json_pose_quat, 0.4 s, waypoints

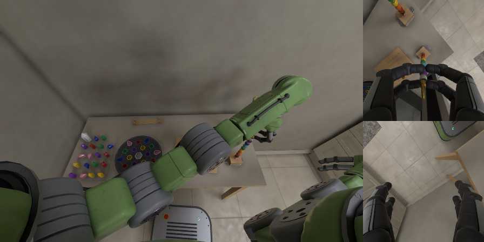R 300 -634 219, 0 0 -100, 51 86 0, 126, tips 18 -74 147, 18 74 147, -18 74 147, -18 -74 147. L 437 -295 276, 0 0 -100, -65 -76 0, 0, tips 18 10 128, 18 -6 126, -18 -12 130, -18 12 130. Base. Camera 106 0 813, 58 4 -81, 6 -100 0
{"right": {"position": [0.300, -0.634, 0.219], "rotation": [0.001, -0.266, -0.964, 0.000], "gripper": 0.126, "thumb": [0.018, -0.074, 0.147], "index": [0.018, 0.074, 0.147], "middle": [-0.018, 0.074, 0.147], "ring": [-0.018, -0.074, 0.147]}, "left": {"position": [0.437, -0.295, 0.276], "rotation": [0.001, 0.938, -0.348, -0.001], "gripper": 0.000, "thumb": [0.018, 0.010, 0.128], "index": [0.018, -0.006, 0.126], "middle": [-0.018, -0.012, 0.130], "ring": [-0.018, 0.012, 0.130]}, "base": [0.000, 0.000, 0.000]}

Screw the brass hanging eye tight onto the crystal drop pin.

{"left": {"position": [0.434, -0.297, 0.277], "rotation": [-0.001, 0.897, -0.442, 0.002], "gripper": 0.002, "thumb": [0.018, 0.012, 0.129], "index": [0.018, -0.009, 0.129], "middle": [-0.018, -0.009, 0.128], "ring": [-0.018, 0.008, 0.128]}}
